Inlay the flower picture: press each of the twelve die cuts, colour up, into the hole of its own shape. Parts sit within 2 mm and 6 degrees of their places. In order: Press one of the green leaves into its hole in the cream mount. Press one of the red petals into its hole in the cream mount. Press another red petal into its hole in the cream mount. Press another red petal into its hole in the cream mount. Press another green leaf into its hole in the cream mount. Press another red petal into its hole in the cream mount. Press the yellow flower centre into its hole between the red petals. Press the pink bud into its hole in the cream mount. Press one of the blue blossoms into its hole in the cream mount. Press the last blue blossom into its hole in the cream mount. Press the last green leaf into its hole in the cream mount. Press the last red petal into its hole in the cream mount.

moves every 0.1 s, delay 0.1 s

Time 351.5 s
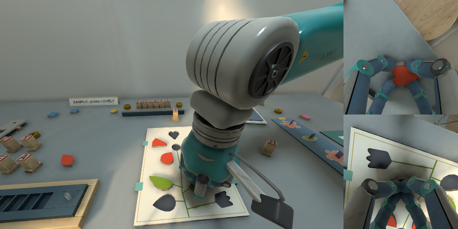C533 R516561280499600500407499538000t500493621i507500621m500506621r493500621e582494305 L377563261500600500515500401024t500519623i518500623m500481623r480500623e356471203 E490533

R504494501t500499499i497500497m500497497r503500497e504500499 L501482501i487503494m498512494r516503492
R508480504500501500500t500486502i512500501m500512501r488500501 L505468503i487503494m498512495r516503493
R521470513500504500500t500482501i521500502m500522502r478500502 L522463509500498501500i487503494m498512495r515503493
R534468523500508500500t500481501i521500502m500521502r479500502 L540467516500495500500i487503494m498512495r515503493
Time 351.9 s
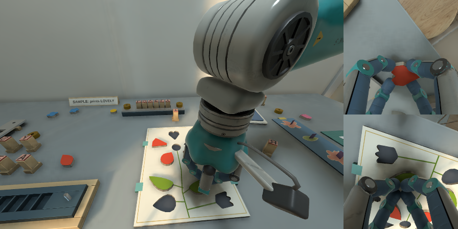C533 R520554282500600500408500540019t500482622i516500622m500515622r485500622e588489305 L381552262500600500516500401024t500519623i518500623m500481623r480500623e356466203 E490533

R542472529500512500500t500488501 L551478522500493500500i487503494m498512495r515503493
R544475530500515500500 L556490525500491500500i487503495m498512495r516503493
R543477530500516500500 L558497526500490500500i487503495m498512495r516503493
R543477530500516500500 L559499525500490499500i487503494m498512495r516503493
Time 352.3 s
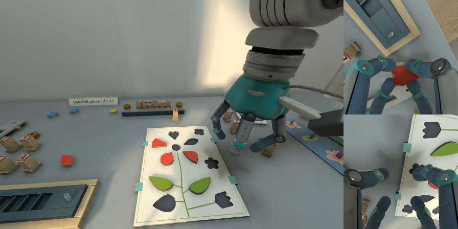C533 R538543295500600500419500559045t500471623i529500623m500529623r471500623e610477299 L405547273500600500528500404024t500519623i518500623m500481623r480500623e358481220 E490533

R544478530500516500500 L559499525500490499500i487503494m498512495r516503493
R543478529500516500500 L559499525500490500500i487503494m498512495r516503493
R535482523500513499500 L559499526500490500500i487503494m498512495r516503493
R525487516500509499500 L559499526500490500500i487503494m498512495r516503493
